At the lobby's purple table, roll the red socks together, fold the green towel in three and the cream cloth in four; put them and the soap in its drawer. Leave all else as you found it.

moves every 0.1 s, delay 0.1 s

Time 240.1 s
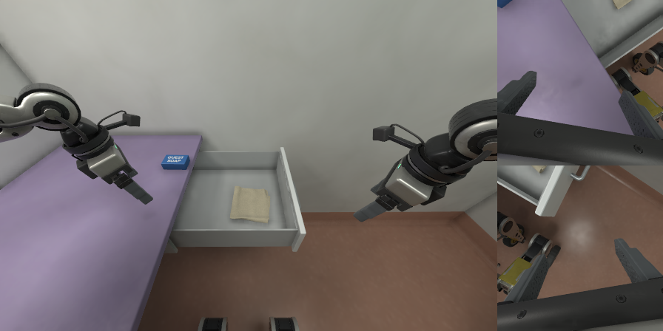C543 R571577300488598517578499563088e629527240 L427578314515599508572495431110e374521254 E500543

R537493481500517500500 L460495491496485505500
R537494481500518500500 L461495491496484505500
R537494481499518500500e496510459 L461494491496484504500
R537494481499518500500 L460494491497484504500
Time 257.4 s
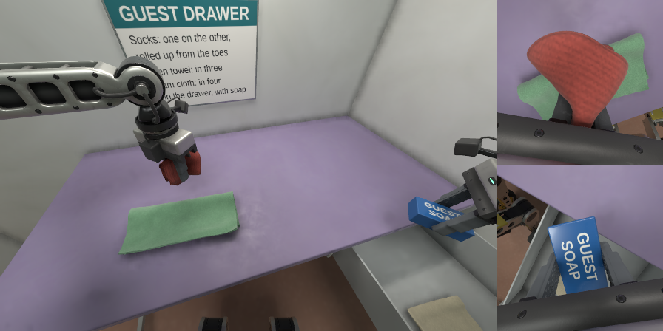C543 R597577292482598511553500585051e629530218 L458572318500600500591500458017e394514283 E500543

B500500489
B500500491
B500500493
B500500495
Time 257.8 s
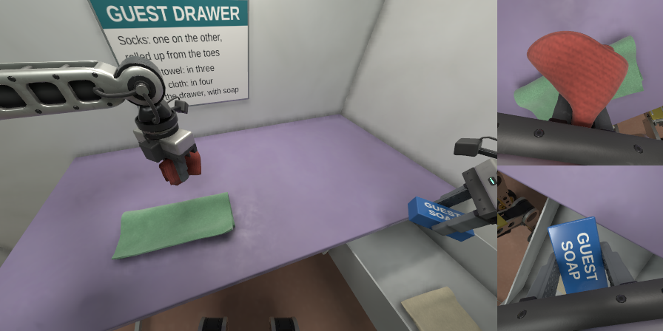C543 R597577292482598511553500585051e629530218 L458572318500600500591500458017e394514283 E500543

hold
B500500499
B500500498
B500500495
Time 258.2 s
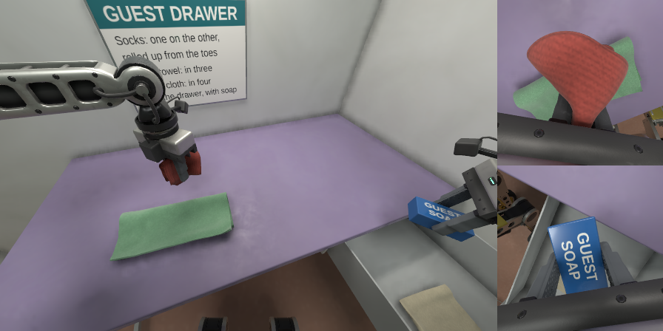C543 R597577292482598511553500585051e629530218 L458572318500600500591500458017e395514283 E500543

B500500493
B500500491
B500500489
B500500487
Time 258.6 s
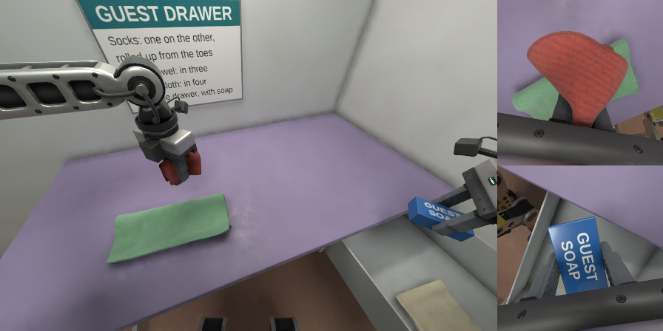C543 R597577292482598511553500585051e629530218 L458572318500600500591500458017e394514283 E500543

B500500485
B500500484
B500500484
B500500484
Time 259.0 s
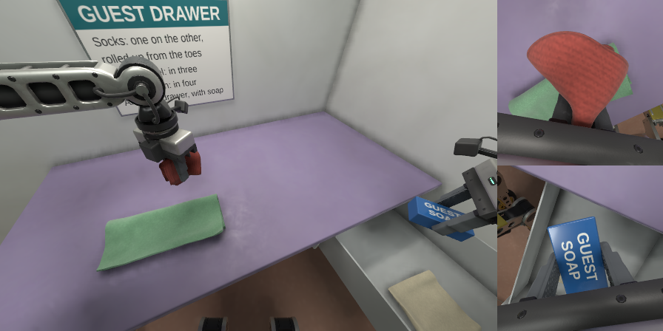C543 R597577292482598511553500585051e629530218 L458572318500600500591500458017e394514283 E500543

B500500484
B500500484
B500500484
B500500485
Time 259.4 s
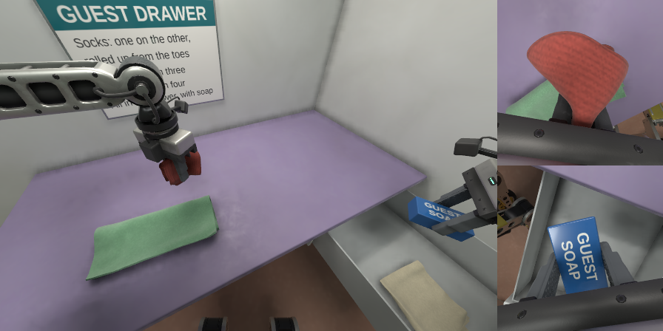C543 R597577292482598511553500585051e629530218 L458572318500600500591500458016e394514283 E500543

B500500487
B500500489
B500500490
B500500492
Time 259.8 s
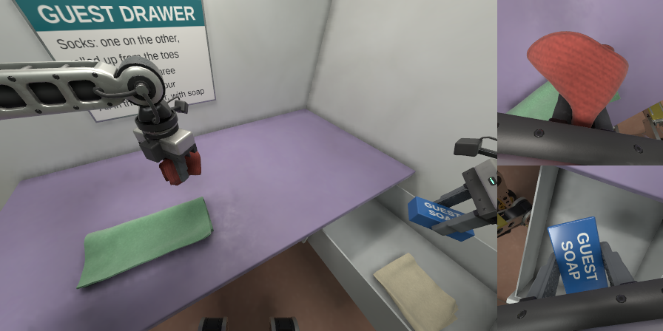C543 R597577292482598511553500585051e629530218 L458572318500600500591500458016e394514283 E500543

B500500495
B500500497
hold
B500500498
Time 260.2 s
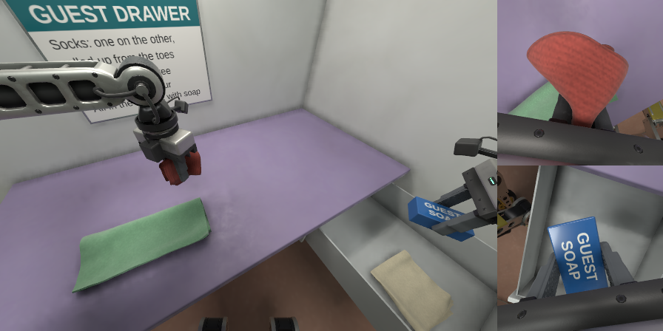C543 R597577292482598511553500585051e629530218 L458572318500600500591500458016e394514283 E500543

B500500496
B500500494
B500500491
B500500489
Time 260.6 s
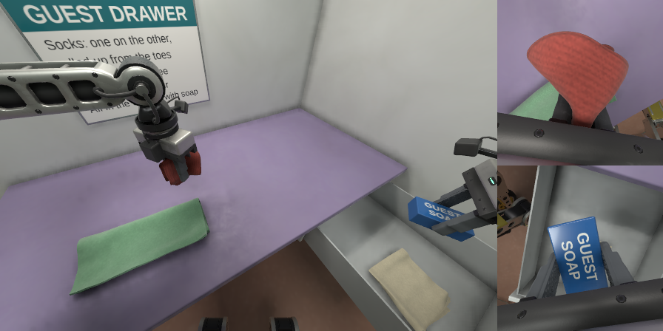C543 R597577292482598511553500585051e629530218 L458572318500600500591500458016e395514283 E500543

B500500487
B500500486
B500500485
B500500484
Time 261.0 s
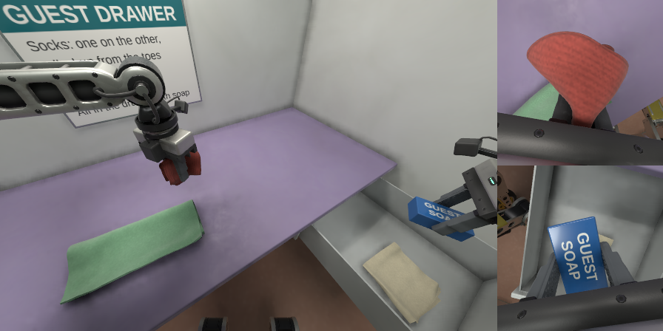C543 R597577292482598511553500585051e629530218 L458572318500600500591500458016e394514283 E500543

B500500484
B500500484
B500500484
B500500484
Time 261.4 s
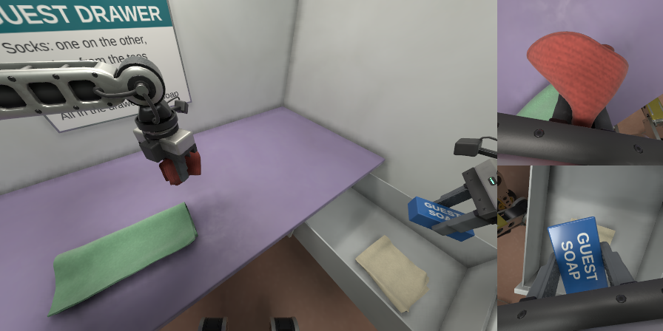C543 R597577292482598511553500585051e629530218 L458572318500600500591500458016e394514283 E500543

B500500485
B500500487
B500500488
B500500490
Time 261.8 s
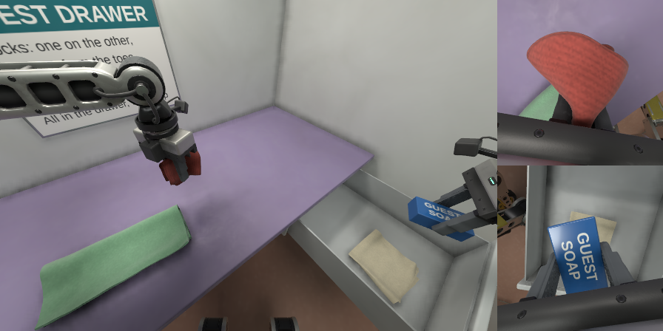C543 R597577292482598511553500585051e629530218 L458572318500600500591500458016e394514283 E500543

B500500492
B500500495
B500500497
hold
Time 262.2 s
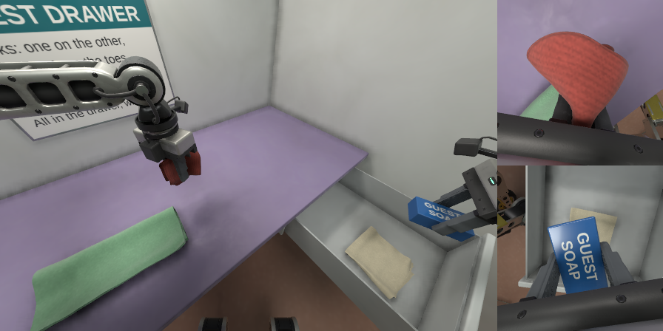C543 R597577292482598511553500585051e629530218 L458572318500600500591500458016e394514283 E500543

B500500498
B500500496
B500500494
B500500491
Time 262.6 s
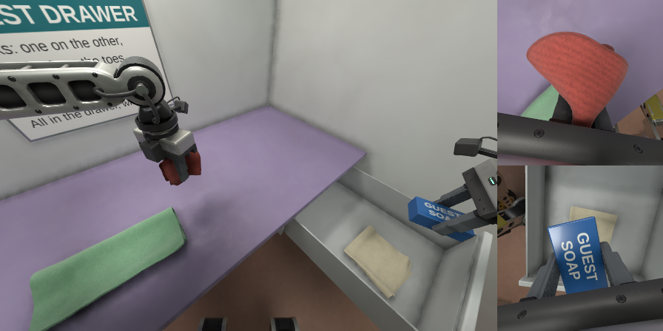C543 R597577292482598511553500585051e629530218 L458572318500600500591500458016e394514283 E500543

B500500489
B500500488
B500500486
B500500485
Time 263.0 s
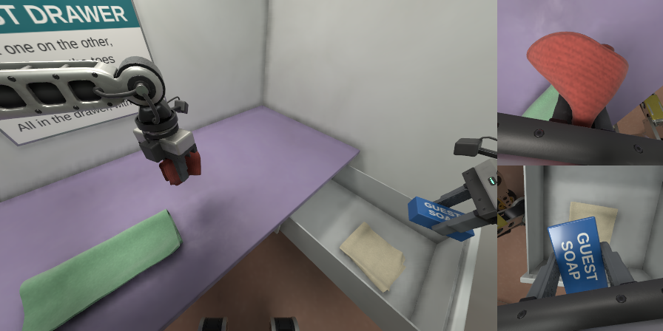C543 R597577292482598511553500585051e629530218 L458572318500600500591500458016e395514283 E500543

B500500484
B500500484
B500500483
B500500484
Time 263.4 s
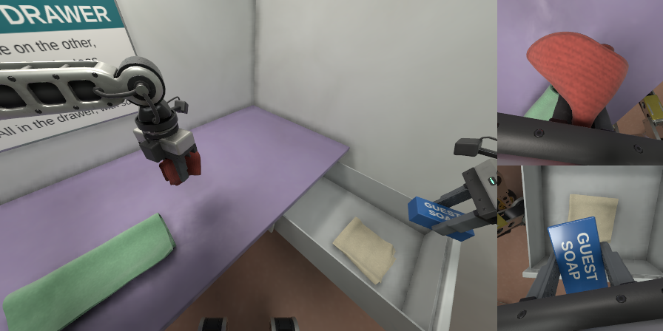C543 R597577292482598511553500585051e629530218 L458572318500600500591500458016e394514283 E500543

B500500484
B500500485
B500500486
B500500488
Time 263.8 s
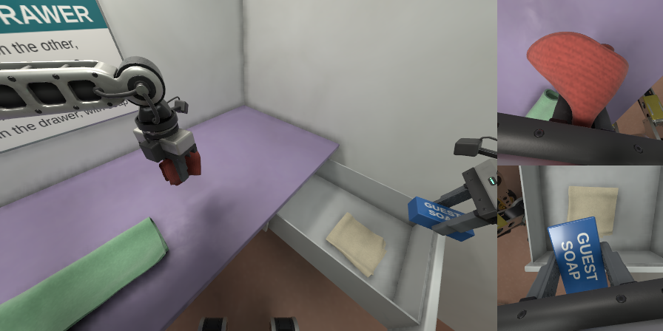C543 R597577292482598511553500585051e629530218 L458572318500600500591500458016e394514283 E500543

B500500490
B500500492
B500500494
B500500496
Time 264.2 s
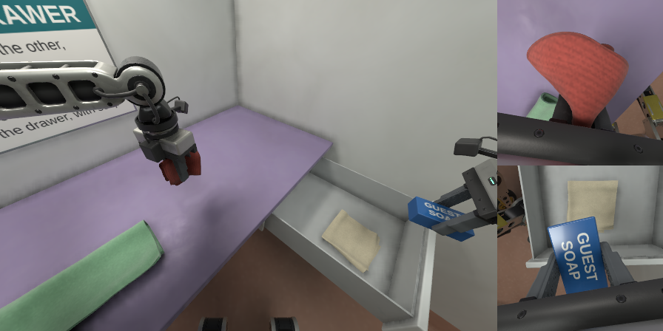C543 R597577292482598511553500585051e629530218 L458572318500600500591500458016e394514283 E500543

hold
B500500499
B500500497
B500500494
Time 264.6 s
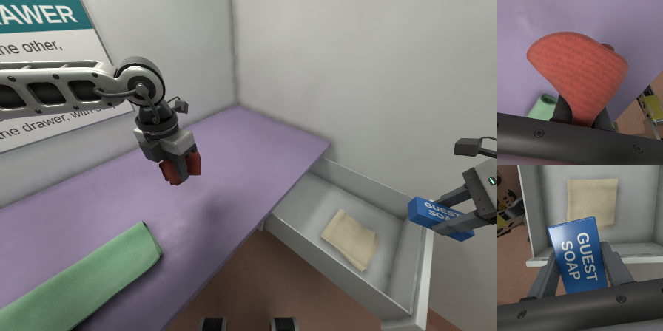C543 R597577292482598511553500585051e629530218 L458572318500600500591500458016e394514283 E500543

B500500492
B500500490
B500500488
B500500486
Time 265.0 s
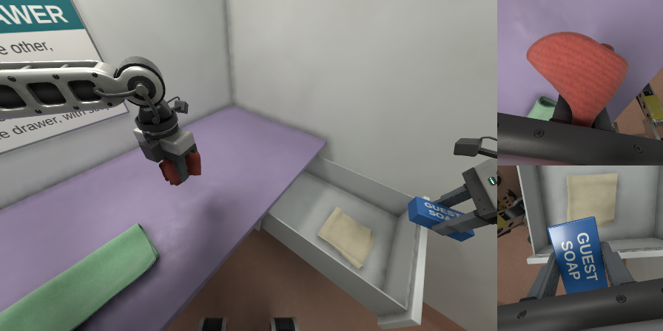C543 R597577292482598511553500585051e629530218 L458572318500600500591500458016e394514283 E500543

B500500485
B500500484
B500500484
B500500484
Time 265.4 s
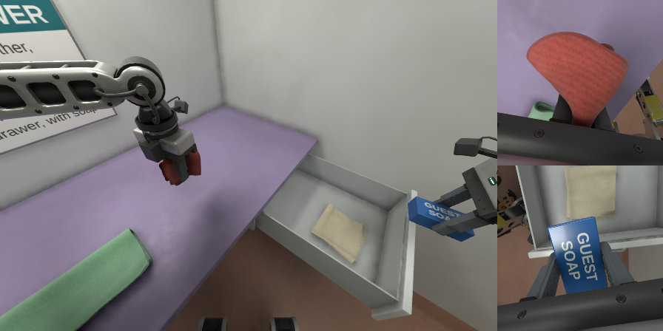C543 R597577292482598511553500585051e629530218 L458572318500600500591500458016e394514283 E500543

B500500484
B500500484
B500500485
B500500486
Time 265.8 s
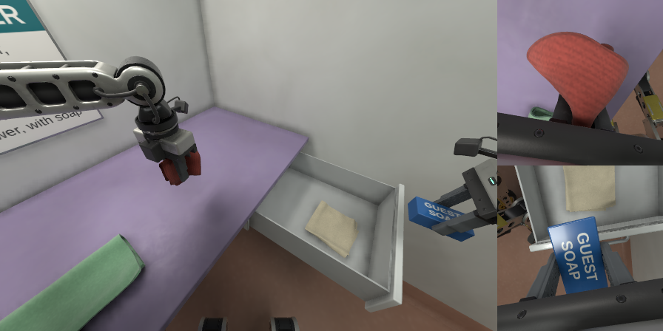C543 R597577292482598511553500585051e629530218 L458572318500600500591500458016e394514283 E500543

B500500487
B500500489
B500500491
B500500494
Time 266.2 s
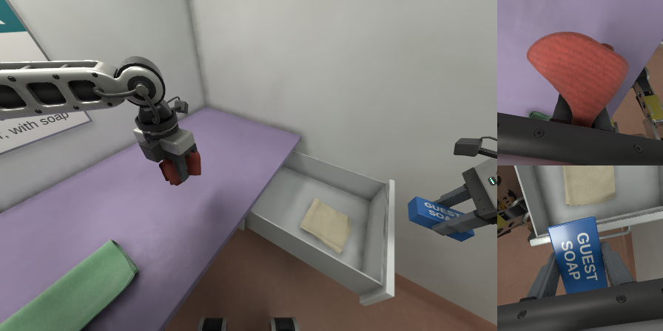C543 R597577292482598511553500585051e629530218 L458572318500600500591500458016e394514283 E500543

B500500496
hold
B500500499
B500500498
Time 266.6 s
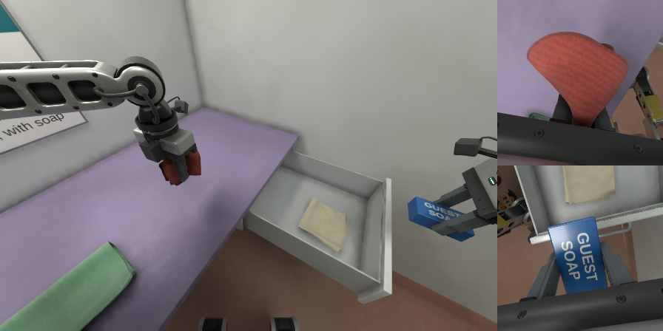C543 R597577292482598511553500585051e629530218 L458572318500600500591500458016e394514283 E500543

hold
hold
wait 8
R485503516
R470506531
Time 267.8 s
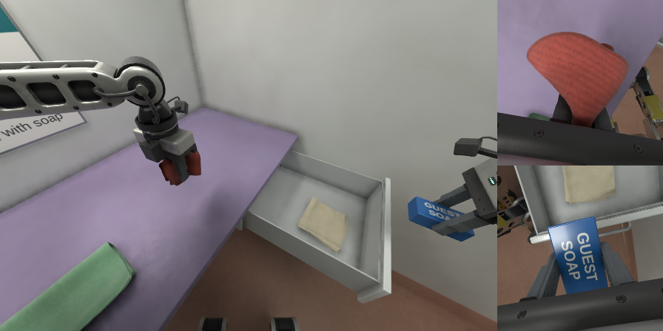C543 R597577292482598511553500585051e629530218 L458572318500600500591500458016e394514283 E500543

R464508537
R464507536
R465507536
R465507537
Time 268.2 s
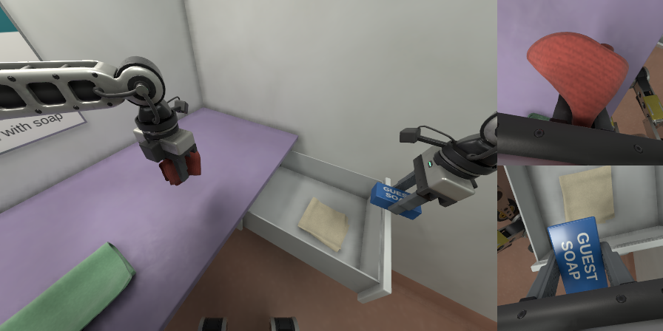C543 R581581309482598511553500585051e628527245 L458572318500600500591500458016e394514283 E500543

R465508536
R465507536e480498548
R465507536e477497546
R466508536501499500500e475500543
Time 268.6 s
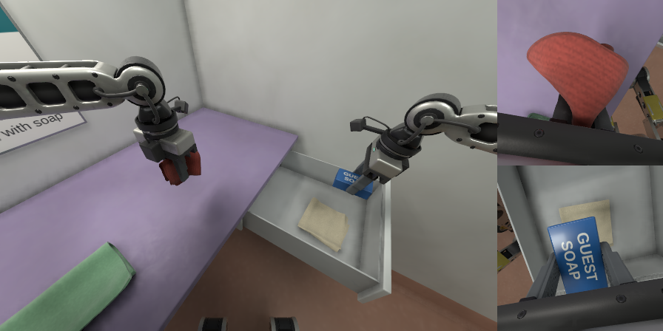C543 R565584326482598511553501585051e619526267 L458572318500600500591500458016e394514283 E500543

R469511533e474503537
R471515530e474505533
R476521526e476507527
R480526521e478510522
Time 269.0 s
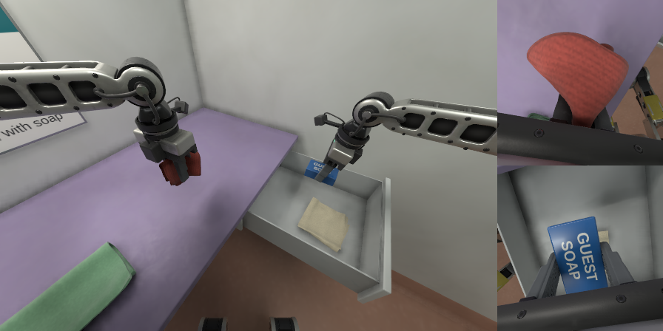C543 R553589338482598511553500585051e610527279 L458572318500600500591500458016e394514283 E500543

R485533516
R489538512
R493544507
R496548503
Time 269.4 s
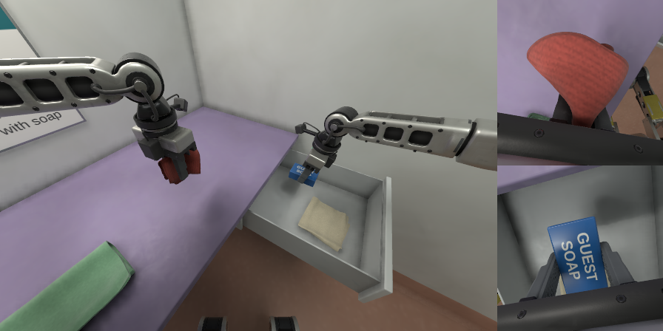C543 R545605346482598511553500585051e600535288 L458571318500600500591500458016e394514283 E500543

R498549502
R499548502
R499542501
R499535500
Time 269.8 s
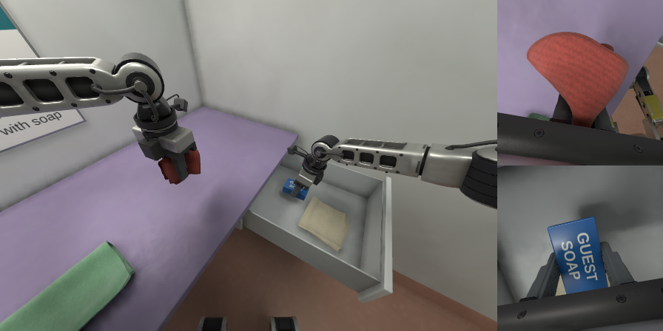C543 R544626347482598511553500585051e594546290 L458571318500600500591500458016e394514283 E500543

R500529500
R500523500500500500515
R500513500
hold
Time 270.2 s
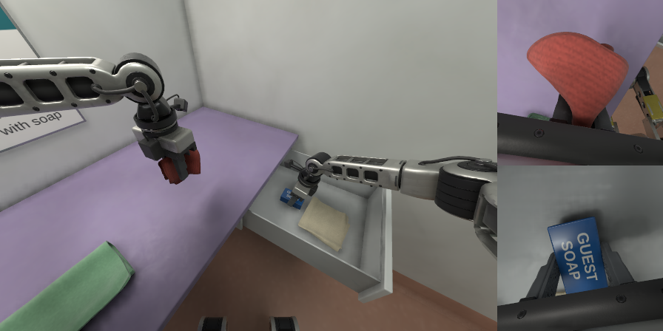C543 R543637348482598511553500585057e591551290 L458571318500600500591500458016e394514283 E500543

hold
R500496500
R502476499
R505456497
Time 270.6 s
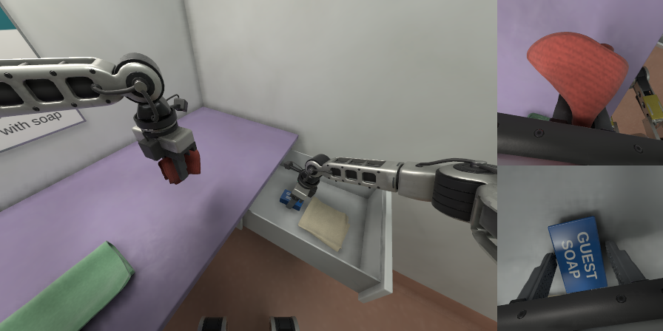C543 R543637347482598511553500585066e593549290 L458571318500600500591500458016e395514283 E500543

R507448495e520470494 L503500499
R510450493 L507501499
R515454490 L514504498501500500500
R520458486 L522507497501499500500
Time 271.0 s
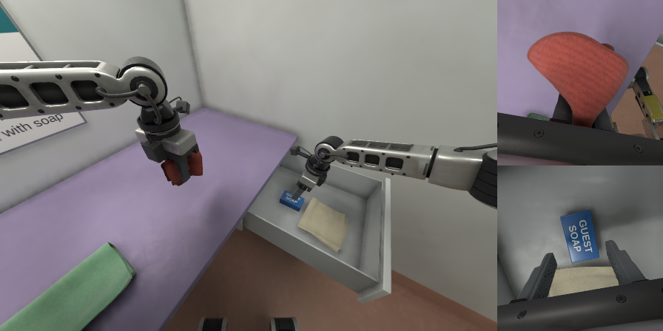C543 R547616345482598511553500585066e603538285 L460573318500600500591500458016e397514285 E500543

R526461481 L531507495501498499500
R531465477 L537509495502498499500
R533467476 L540510494502498499500
R534467476 L541510494502497499500
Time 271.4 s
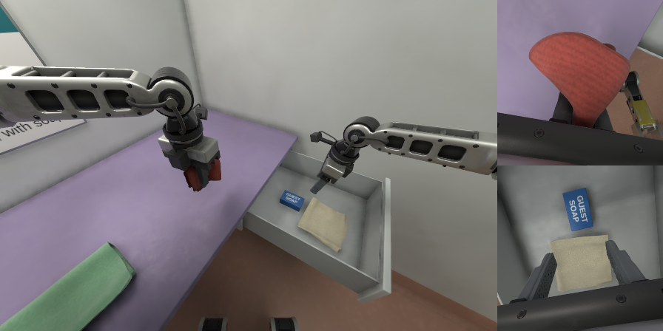C543 R559599336482598511553500585066e615531273 L474577316500600503592501461016e407515293 E500543

R535467475 L541510495502497499500
R532469477 L538510495501498499500
R519481486 L523506496
R506494495 Le505496501
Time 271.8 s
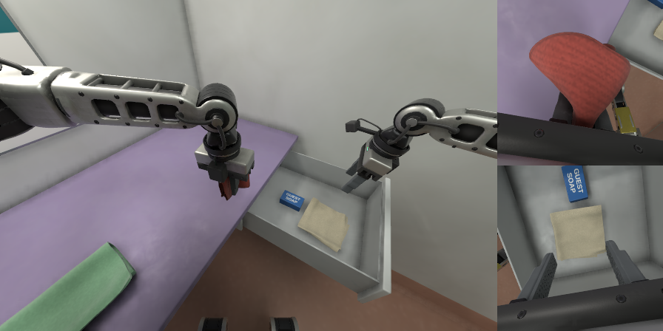C543 R573585326482598512553500585066e623527259 L491581313501600504594500466016e420516299 E500543

hold
hold
hold
L500500500
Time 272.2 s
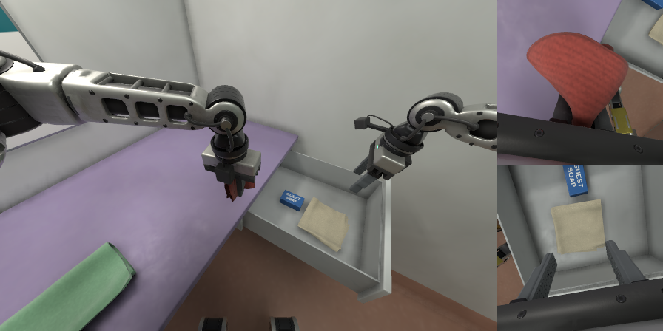C543 R574584325482598511553500585066e623527259 L491581313501600504594500466016e420515299 E500543

hold
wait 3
R500493482499494496494 L519510506500504500500
R500485464498488493500 L539519513499507500500
R501482457497486493500e507493480 L546523515499508501500
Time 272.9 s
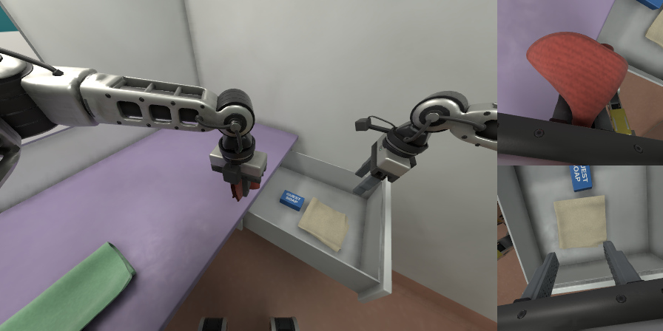C543 R574581318487599508545499589060e625526255 L500585316501600503592500461016e429518302 E500543

R500482457497486493500e506492481 L544523515499508501500
R499483459497485492500 L542524514499509500500
R500485462496486492500 L539526513499509500500
R500488469496489494500 L532532510500507500500
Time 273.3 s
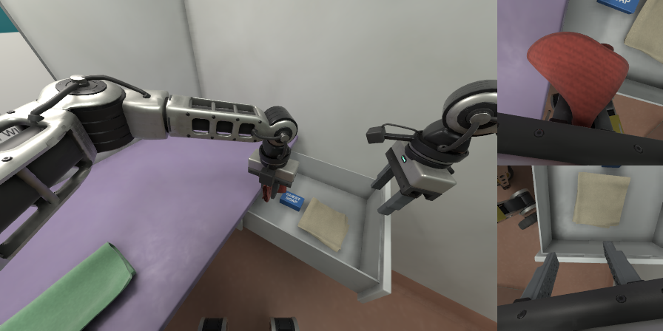C543 R574574300497600502524498597060e627524248 L518596322500600500587500451016e450527303 E500543

R500491477498492496500 L524538508500505500500
R500494485 L515544505
R500496492 L509548503
R500499497499500500500 L505549501
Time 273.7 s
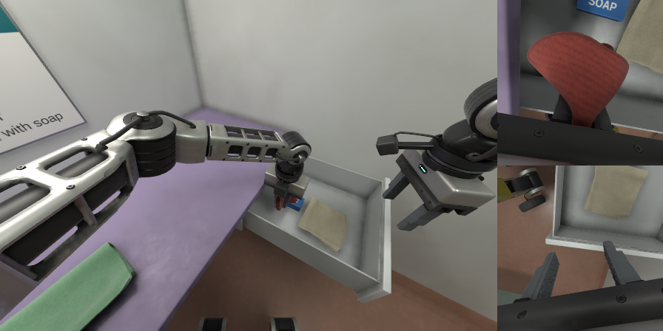C543 R574571293500600501517499598060e628524245 L526615324500600500585500448016e461539301 E500543

L503546499
L503539497
L505532496
L507527496
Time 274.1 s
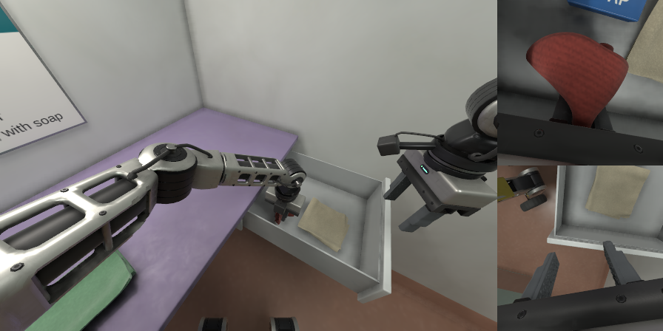C543 R574571293501600500517500599060e628524246 L527631323500600500585500448016e465547298 E500543

L507522496500501499540
L504512497500501500540
L501503499500500500540
L500500501500500500524
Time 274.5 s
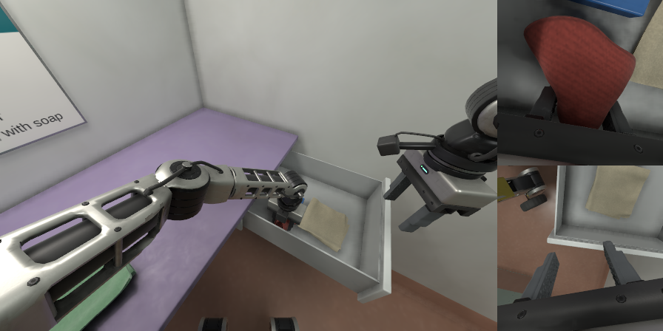C543 R574571293500600500517500598060e628524246 L530639322500600500585500448056e470554294 E500543

hold
hold
L500496499
L501477499
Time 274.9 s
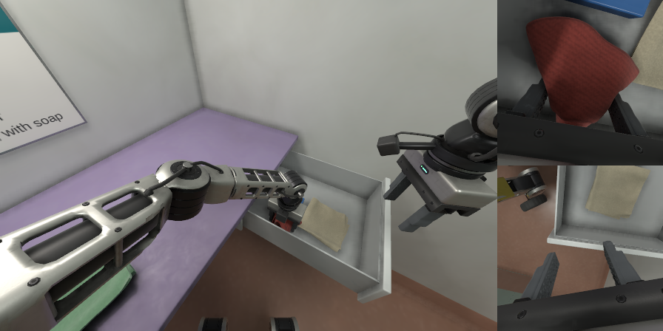C543 R574571293500600500517500599060e628524246 L530638322500600500585500447072e470553294 E500543

L502456499
L502447498
L501446497500500500500
L499447496
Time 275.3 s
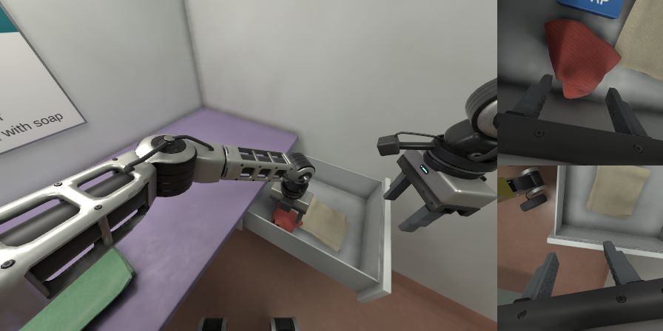C543 R574571293500600500517500599060e628524246 L530617321501600500585500447072e465540300 E500543

L496448496
L492448495
R499500500 L489449493
R494500501 L484455492
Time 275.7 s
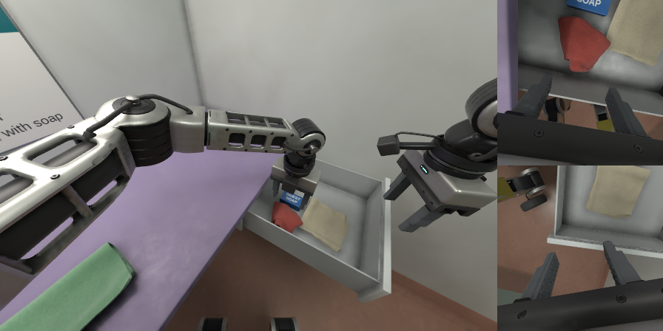C543 R574571293500600500517500598060e628524246 L528596319501600501585500447072e460530302 E500543

R488501502 L479463492500501501488
R481503503501498500500 L472472491500506501500
R473504504502496500500 L466481490501511501500
R465504505503496500500 L459491490502514502500
